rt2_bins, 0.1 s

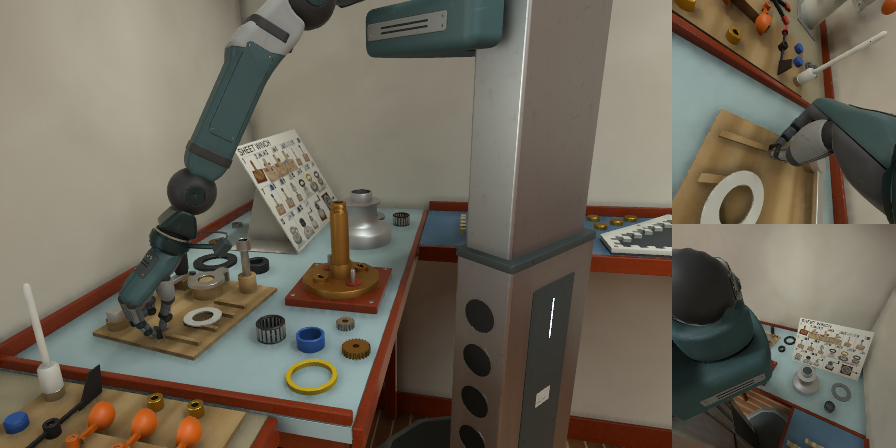R 176 614 29, 23 -12 -97, -15 98 -15, 0, tips 15 38 125, 16 57 126, 7 43 69. Base. Camera -552 747 408, 79 -54 -30, -58 -82 -4

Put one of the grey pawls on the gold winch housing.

0 127 128 134 128 128 128 255 128 128 128 128 128 128 128 128 128 128 128 128
